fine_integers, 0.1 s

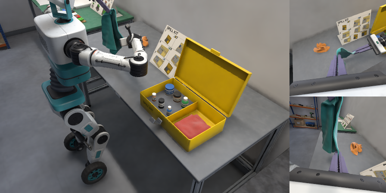R 432 -6 236, 18 86 -47, 98 -20 1, 3. L 401 136 412, 56 -17 -81, -30 -95 0, 4. Base. Camera -256 -1285 994, 42 63 -65, 83 -56 -1
43196,-574,23596,-17430,-14327,-10508,302,40077,13623,41178,28768,-4392,9256,418,0,0,0

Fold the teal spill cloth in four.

42427,-2385,24609,-17882,-14986,-9605,129,39652,13662,40956,27983,-6234,9137,0,15,9,4
